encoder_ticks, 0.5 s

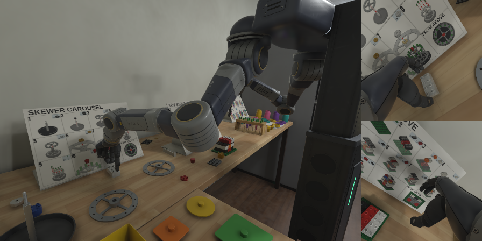R joints 44 52 -76 116 36 -86 35, 457 -94 197, 0 0 -100, 94 35 0, 71, tips 15 4 125, 24 89 125, 6 89 125, -10 40 66, -21 39 60. L joints 101 55 -88 74 70 -48 -23, 406 564 44, 0 0 -100, -99 -15 0, 74, tips 15 -2 124, 24 -91 126, 7 -91 125, -10 -40 66, -21 -40 59. Torso joints 630. Base. Camera -285 678 373, 83 -52 -21, -53 -85 2
2547,2640,1184,3370,2454,1067,2446,71,15,4,125,24,89,125,6,89,125,-10,40,66,-21,39,60,3199,2679,1046,2892,2842,1506,1786,74,15,-2,124,24,-91,126,7,-91,125,-10,-40,66,-21,-40,59,630,0,0,2048

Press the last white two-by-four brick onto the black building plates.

2550,2637,1182,3370,2452,1069,2444,70,15,4,125,24,89,125,6,89,125,-10,40,66,-21,39,60,3197,2673,1047,2881,2840,1513,1782,73,15,-2,124,24,-90,126,7,-91,125,-10,-40,66,-21,-40,59,630,0,0,2048
